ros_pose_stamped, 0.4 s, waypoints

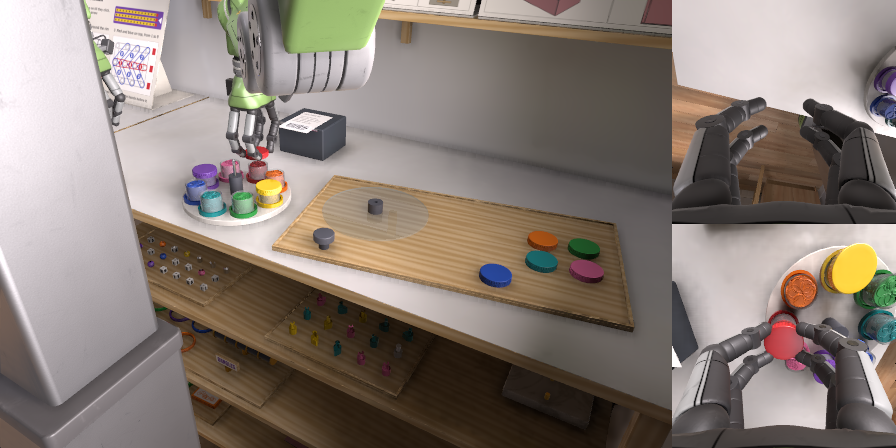R 483 232 877, 0 -1 -100, -100 -9 0, 25, tips 19 -20 145, 18 21 145, -18 21 145, -18 -21 145. L 328 496 935, 0 0 -100, 23 -97 0, 40, tips 18 28 147, 18 -28 147, -18 -28 146, -18 28 147. Base. Camera -256 -385 1277, 74 43 -52, 51 -86 1
right_pose: {position: {x: 0.4831, y: 0.2318, z: 0.8767}, orientation: {x: 0.738, y: -0.674, z: 0.001, w: 0.004}}
right_gripper: {position: 0.0249}
right_thumb: {thumb_x: 0.0193, thumb_y: -0.0202, thumb_z: 0.1452}
right_index: {index_x: 0.0184, index_y: 0.0208, index_z: 0.1451}
right_middle: {middle_x: -0.0184, middle_y: 0.0207, middle_z: 0.1450}
right_ring: {ring_x: -0.0184, ring_y: -0.0210, ring_z: 0.1452}
left_pose: {position: {x: 0.3279, y: 0.4961, z: 0.9347}, orientation: {x: -0.993, y: -0.117, z: 0.002, w: 0.001}}
left_gripper: {position: 0.0401}
left_thumb: {thumb_x: 0.0182, thumb_y: 0.0284, thumb_z: 0.1466}
left_index: {index_x: 0.0184, index_y: -0.0278, index_z: 0.1468}
left_middle: {middle_x: -0.0184, middle_y: -0.0276, middle_z: 0.1461}
left_ring: {ring_x: -0.0184, ring_y: 0.0282, ring_z: 0.1470}
base: {forward: 0.0000, left: 0.0000, turn_left: 0.000}

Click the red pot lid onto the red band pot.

right_pose: {position: {x: 0.4842, y: 0.2312, z: 0.8680}, orientation: {x: 0.738, y: -0.675, z: 0.000, w: -0.001}}
right_gripper: {position: 0.0098}
right_thumb: {thumb_x: 0.0178, thumb_y: 0.0011, thumb_z: 0.1361}
right_index: {index_x: 0.0204, index_y: -0.0103, index_z: 0.1301}
right_middle: {middle_x: -0.0164, middle_y: -0.0103, middle_z: 0.1300}
right_ring: {ring_x: -0.0164, ring_y: 0.0110, ring_z: 0.1302}
left_pose: {position: {x: 0.3280, y: 0.4958, z: 0.9347}, orientation: {x: -0.993, y: -0.117, z: 0.002, w: 0.001}}
left_gripper: {position: 0.0402}
left_thumb: {thumb_x: 0.0181, thumb_y: 0.0285, thumb_z: 0.1469}
left_index: {index_x: 0.0184, index_y: -0.0274, index_z: 0.1465}
left_middle: {middle_x: -0.0184, middle_y: -0.0276, middle_z: 0.1460}
left_ring: {ring_x: -0.0184, ring_y: 0.0289, ring_z: 0.1472}
base: {forward: 0.0001, left: 0.0000, turn_left: 0.000}
